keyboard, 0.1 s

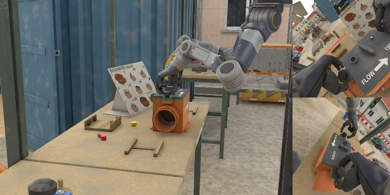R 167 339 1923, 0 100 1, -47 0 -88, 46, tips 15 16 124, 23 78 126, 7 78 126, -10 40 66, -21 39 60. L 100 339 1676, 0 100 0, 90 0 -44, 46, tips 15 -16 124, 24 -77 125, 6 -77 125, -10 -40 66, -22 -40 59. Base. Camera 544, 0 21 98, 100 0 0

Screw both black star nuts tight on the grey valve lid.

R> q12 L> r1 q11
